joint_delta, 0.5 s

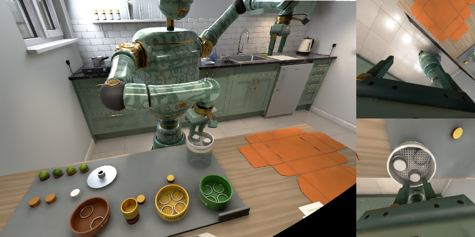R joints 83 38 -85 105 -122 113 39, 404 -150 974, -26 6 -96, -18 -98 -1, 34. L joints -9 135 18 96 164 -101 49, 424 392 1232, 0 0 -100, 0 -100 0, 110. Torso joints 358. Base. Camera 781 -557 1366, -66 55 -51, 64 77 -2

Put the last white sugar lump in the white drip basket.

R500645512602496492511508 B500500500
